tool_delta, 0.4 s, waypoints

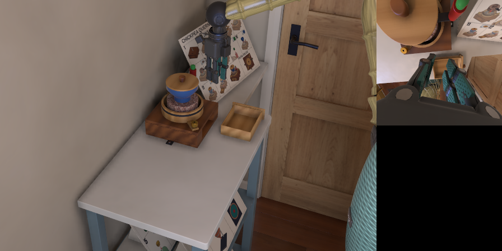R 101 934 1541, 0 100 0, 72 0 70, 28. Camera 1158, 0 60 80, 100 0 0

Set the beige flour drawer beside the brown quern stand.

R470534522499500441500
